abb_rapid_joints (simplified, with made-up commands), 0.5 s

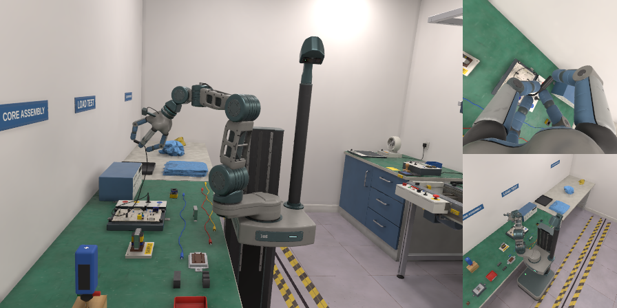R joints 68 70 -17 109 -29 50 76, -78 -491 369, -19 -59 -78, -98 14 14, 2, tips 0 -12 158, 44 0 158, 0 10 157, -33 0 157. Torso joints 575. Base. Camera 1335 -305 607, -97 12 -18, 11 99 6
MoveAbsJ [68.3,70.2,-17.2,109.3,-29.2,49.8,75.5], v10, fine, tool0;
g_MoveTo 2.2;
Set_thumb [0.0,-11.5,157.8];
Set_index [44.0,0.0,157.5];
Set_middle [0.0,9.7,156.8];
Set_ring [-32.5,0.0,157.4];
Set_torso [575.3];
Set_base [0.0,0.0,0.0];

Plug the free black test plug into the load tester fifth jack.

MoveAbsJ [68.5,70.2,-17.2,109.2,-29.4,49.8,75.6], v200, fine, tool0;
g_MoveTo 0.0;
Set_thumb [0.0,-4.7,154.6];
Set_index [43.0,0.0,157.9];
Set_middle [0.0,2.5,153.2];
Set_ring [-32.8,0.0,157.5];
Set_base [-78.9,-0.1,0.1];
